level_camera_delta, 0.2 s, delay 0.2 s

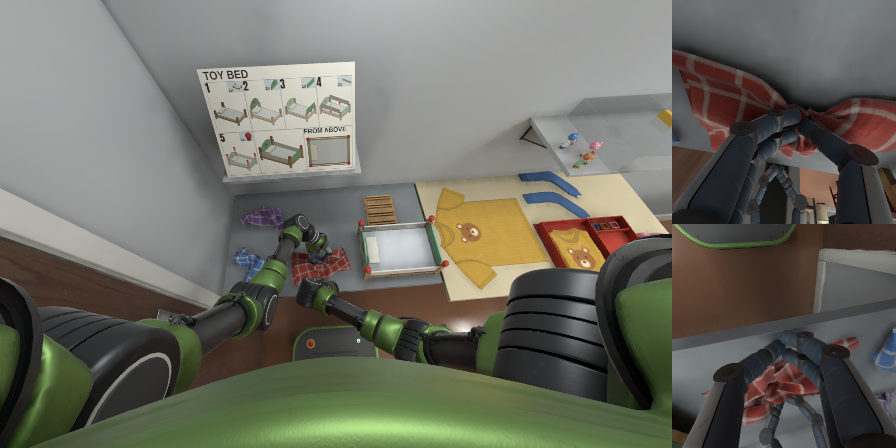R -59 979 224, -21 95 24, -98 -19 -10, 0, tips 0 -7 146, 12 4 147, -12 4 147. L -77 980 350, -2 96 -27, 98 7 17, 0, tips 0 22 143, 12 9 142, -12 9 142. Base. Camera 1004, 0 88 47, 100 0 0

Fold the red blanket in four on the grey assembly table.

R512480501501487495562t500465500i500535501m500537501 L499500506500499500500t500489496i500507497m500507496 B500500500
